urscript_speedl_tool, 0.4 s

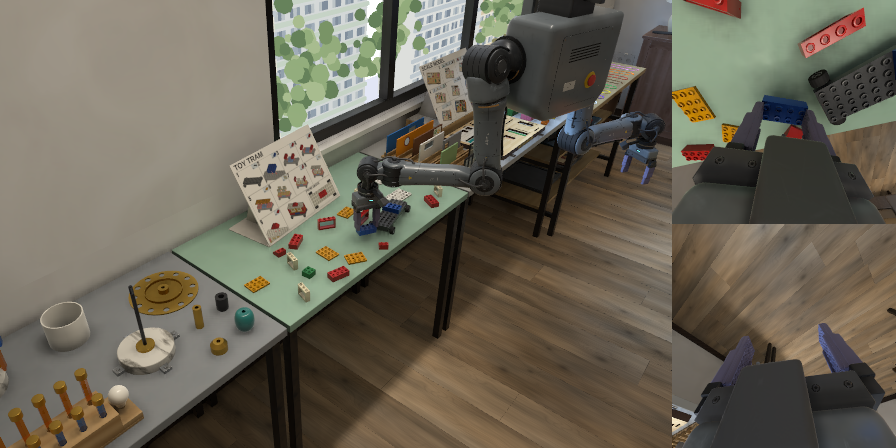R 1165 1003 1899, 0 100 0, 33 0 -94, 94. L 106 1022 1573, 0 100 0, 93 0 36, 57. Base. Camera 1080, 0 54 84, 100 0 0

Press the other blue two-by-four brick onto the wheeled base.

speedl(in_tool([0.000, 0.000, 0.000, 0.00, 0.00, 0.00]), a=5) # right
rq_move(0) # right
speedl(in_tool([0.099, 0.170, -0.081, 0.00, -0.01, 1.29]), a=5) # left
rq_move(128) # left
set_base([0.000, 0.000, 0.000])
